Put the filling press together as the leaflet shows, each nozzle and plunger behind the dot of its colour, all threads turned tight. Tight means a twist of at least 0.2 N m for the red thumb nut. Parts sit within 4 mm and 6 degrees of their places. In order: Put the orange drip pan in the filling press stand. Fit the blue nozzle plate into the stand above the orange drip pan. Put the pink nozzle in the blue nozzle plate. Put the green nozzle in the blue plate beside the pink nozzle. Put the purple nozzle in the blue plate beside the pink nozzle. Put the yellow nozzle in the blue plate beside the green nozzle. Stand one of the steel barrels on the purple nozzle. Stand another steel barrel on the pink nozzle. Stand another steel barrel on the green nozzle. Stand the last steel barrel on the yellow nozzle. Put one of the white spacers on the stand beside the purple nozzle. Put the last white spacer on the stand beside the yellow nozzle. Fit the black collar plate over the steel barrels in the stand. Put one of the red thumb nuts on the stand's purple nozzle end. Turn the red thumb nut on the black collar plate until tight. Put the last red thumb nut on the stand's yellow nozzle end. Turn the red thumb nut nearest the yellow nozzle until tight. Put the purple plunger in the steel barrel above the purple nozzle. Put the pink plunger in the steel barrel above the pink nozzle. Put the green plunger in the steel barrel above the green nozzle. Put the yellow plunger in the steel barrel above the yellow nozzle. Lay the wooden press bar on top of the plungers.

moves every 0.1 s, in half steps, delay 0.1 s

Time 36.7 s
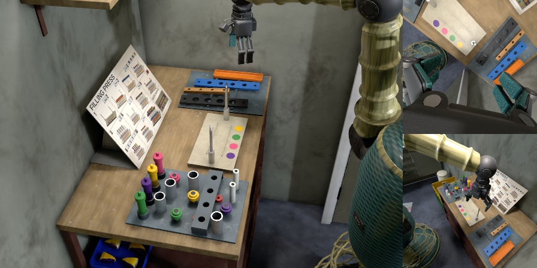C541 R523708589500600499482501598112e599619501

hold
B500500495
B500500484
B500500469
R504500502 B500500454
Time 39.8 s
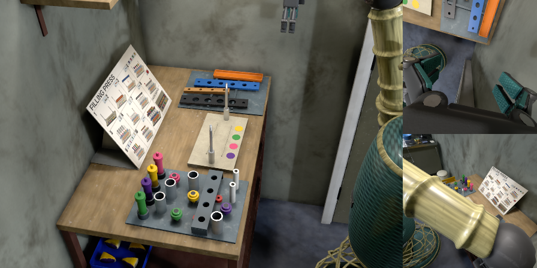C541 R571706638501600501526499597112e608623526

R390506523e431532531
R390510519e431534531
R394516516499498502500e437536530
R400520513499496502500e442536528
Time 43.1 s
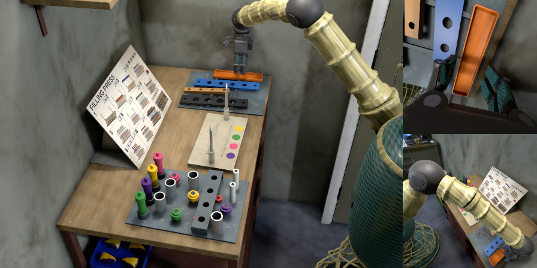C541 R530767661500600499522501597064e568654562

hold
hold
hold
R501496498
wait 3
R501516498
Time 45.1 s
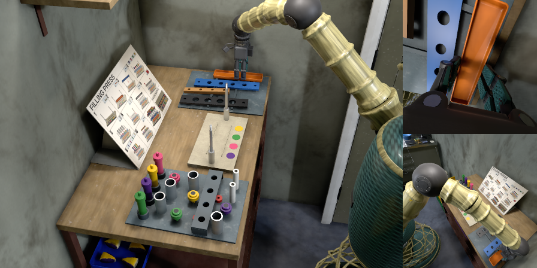C541 R531775661500600499522501597049e567656564

hold
R497476494500498500500e501492485
R493452483500494500500e508480472
R487434461500484500500e515466458
R479428441500474500500e522460446
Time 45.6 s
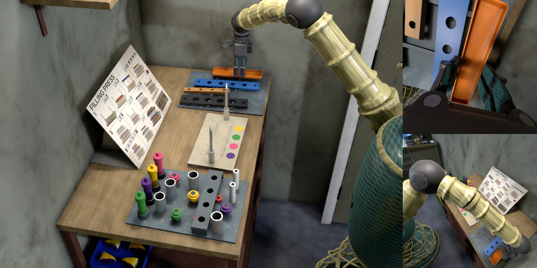C541 R529768658500600499519501598049e568654561

R470426432500470500500e525458441
R470428429500468500500e527460442
R471428430500468500500e529462445
R472428429498470499500e531466446
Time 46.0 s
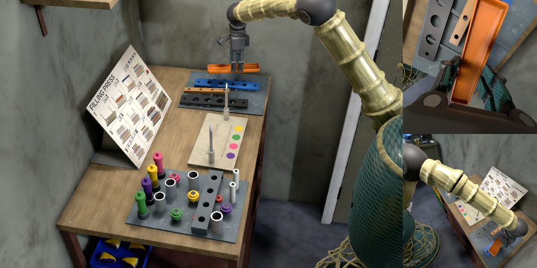C541 R523752644499600500495500600049e573645548

R472428429498470499500e530468448
R470430429498468499500e531470451
R470428429500468500500e532472453
R471430428499468502500e533474454
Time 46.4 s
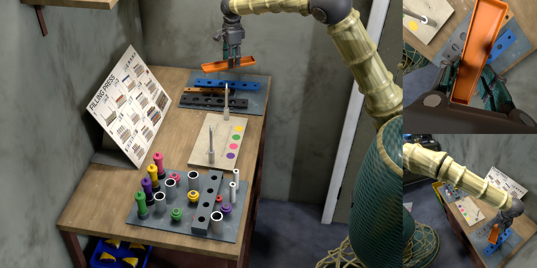C541 R517737628500600500471500596049e580637536

R470436425497468501500e532478458
R468448424498466499500e527482462
R465462420500464500500e524484463
R466476419500464500500e520488467
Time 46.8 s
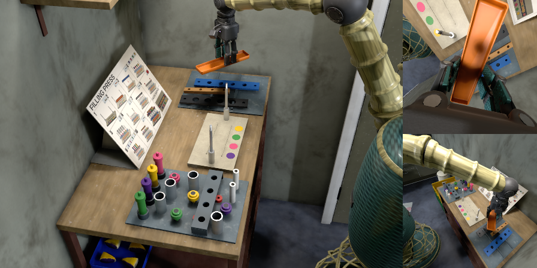C541 R510724611500600500448500585049e586633526

R468490420497464501500e516492470
R467500421497464501500e511494474
R467506421500466500500
R466508419500466500500
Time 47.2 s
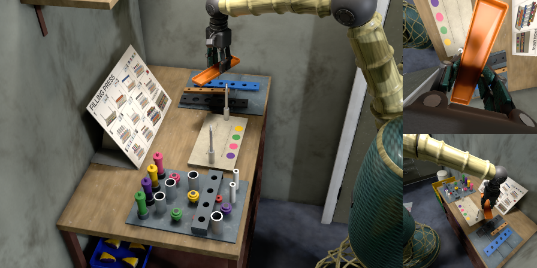C541 R503722594500600500426500567049e590631519

R466508419499464502500
R467510421499464502500e505498482
R469518422498464499500e497502480
R468532424498466499500e492504485
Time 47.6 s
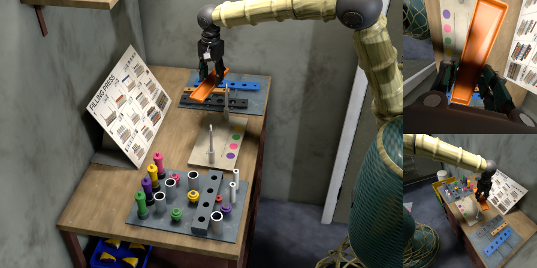C541 R495724576500600500411500545049e591630514

R472558438499472502500
R481582456499480502500
R493596476500490500500e469518506
R496600491500496500500e464520508
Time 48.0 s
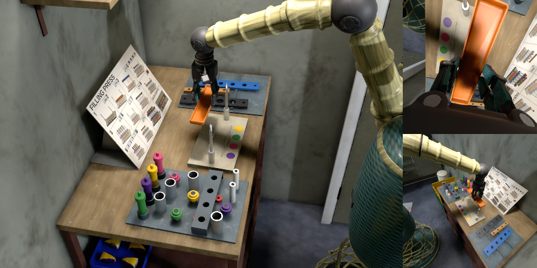C541 R490739564500600500404500527049e588632512

R499600497e462522512
R502594501e463522514
R502576501e468520513
R500558500e475516509
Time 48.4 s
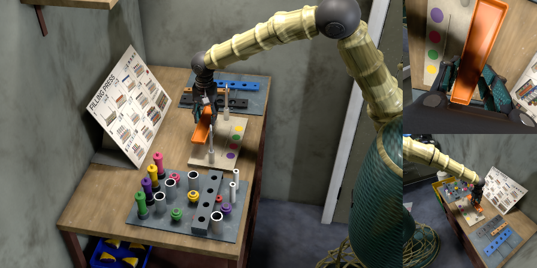C541 R490760563500600500403500526049e579637515

R501536498e484512505
R501520498e492506502
R500508500e496502503
Re499500502
